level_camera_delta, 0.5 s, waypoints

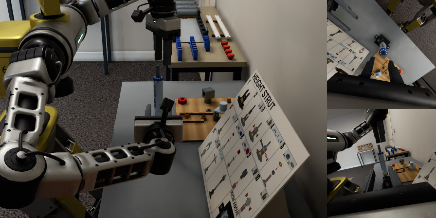R -14 464 886, -2 0 100, 100 0 2, 37. L -3 382 1036, 0 100 0, -49 0 87, 39. Base. Camera 669, 0 46 89, 100 0 0

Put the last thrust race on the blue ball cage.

R500500500 L664603535500547500503 B500500500
